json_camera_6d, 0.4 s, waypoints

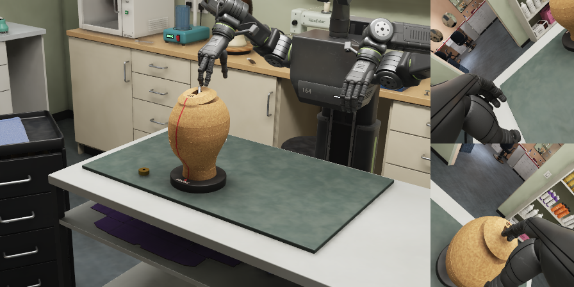R -1 -179 1659, -2 93 36, -59 28 -76, 81, tips 13 -11 103, 20 88 105, 5 89 106, -8 33 55, -18 33 50. L 358 -103 1587, -3 93 37, 59 -28 76, 45, tips 13 -10 104, 18 -68 105, 3 -68 106, -11 -69 102, -23 -70 91. Base. Camera 1591, 2 -93 -36
{"right": {"position": [-0.001, -0.179, 1.659], "rotation": [0.811, 0.232, -0.538, -0.585, 0.282, -0.760], "gripper": 0.081, "thumb": [0.013, -0.011, 0.103], "index": [0.020, 0.088, 0.105], "middle": [0.005, 0.089, 0.106], "ring": [-0.008, 0.033, 0.055], "little": [-0.018, 0.033, 0.050]}, "left": {"position": [0.358, -0.103, 1.587], "rotation": [-0.809, -0.235, 0.538, 0.587, -0.281, 0.760], "gripper": 0.045, "thumb": [0.013, -0.010, 0.104], "index": [0.018, -0.068, 0.105], "middle": [0.003, -0.068, 0.106], "ring": [-0.011, -0.069, 0.102], "little": [-0.023, -0.070, 0.091]}, "base": [0.000, 0.000, 0.000]}

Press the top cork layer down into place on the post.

{"right": {"position": [-0.001, -0.173, 1.662], "rotation": [0.811, 0.232, -0.538, -0.585, 0.282, -0.760], "gripper": 0.080, "thumb": [0.013, -0.011, 0.103], "index": [0.020, 0.089, 0.105], "middle": [0.005, 0.090, 0.105], "ring": [-0.009, 0.033, 0.055], "little": [-0.018, 0.032, 0.050]}, "left": {"position": [0.358, -0.103, 1.587], "rotation": [-0.809, -0.235, 0.538, 0.587, -0.281, 0.760], "gripper": 0.045, "thumb": [0.013, -0.010, 0.104], "index": [0.018, -0.069, 0.105], "middle": [0.003, -0.069, 0.105], "ring": [-0.010, -0.068, 0.102], "little": [-0.023, -0.071, 0.091]}, "base": [0.000, 0.000, 0.000]}
